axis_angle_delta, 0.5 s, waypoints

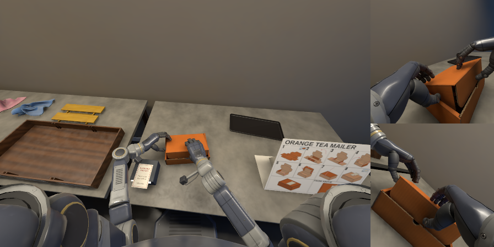R 405 -22 914, 46 17 -87, 82 29 49, 49, tips 16 15 125, 21 79 125, 4 79 125, -13 79 122, -28 80 109. L 450 101 904, 14 -71 -69, -79 35 -51, 44, tips 15 -18 124, 21 -78 125, 4 -76 125, -13 -78 122, -27 -80 109. Base. Head 0 52. Camera 105 -1 1525, 62 0 -78, 0 -100 0

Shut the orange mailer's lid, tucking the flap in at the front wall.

right position: -1.5 -0.2 -1.0; rotation: -0.34 0.94 -0.01 13.9; gripper: 4.3; thumb: -0.1 0.4 -0.1; index: 0.0 -0.2 0.1; middle: 0.0 -0.2 -0.1; ring: 0.0 0.0 0.0; little: 0.0 0.0 0.0
left position: 0.1 0.0 -0.6; rotation: 0.96 0.06 -0.29 0.2; gripper: 6.2; thumb: -0.8 1.7 -0.1; index: 0.0 0.0 0.0; middle: 0.0 0.0 0.0; little: 0.0 0.0 0.0
base: 0.0 0.0 0.0
